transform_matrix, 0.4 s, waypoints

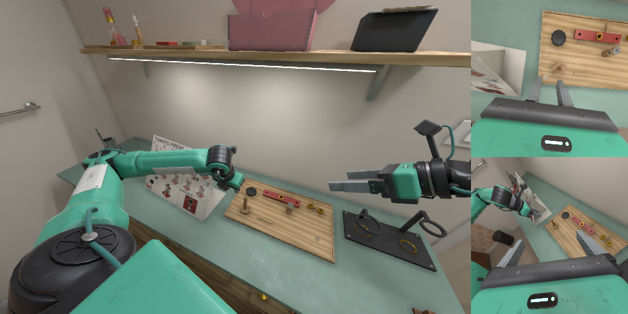R 510 -16 384, 13 81 -58, 91 -33 -25, 110. L 488 308 181, 36 3 -93, 7 -100 -1, 30. Base. Camera 127 50 656, 67 45 -58, 56 -83 0
right matrix: 0.390 0.911 0.131 0.510 0.493 -0.327 0.806 -0.016 0.777 -0.250 -0.577 0.384; gripper: 0.110
left matrix: 0.929 0.071 0.363 0.488 0.064 -0.997 0.032 0.308 0.365 -0.006 -0.931 0.181; gripper: 0.030
base: 0.000 0.000 0.000

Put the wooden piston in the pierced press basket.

right matrix: 0.390 0.912 0.131 0.510 0.493 -0.327 0.807 -0.016 0.778 -0.250 -0.576 0.385
left matrix: 0.928 0.066 0.367 0.526 0.060 -0.998 0.026 0.271 0.368 -0.002 -0.930 0.138
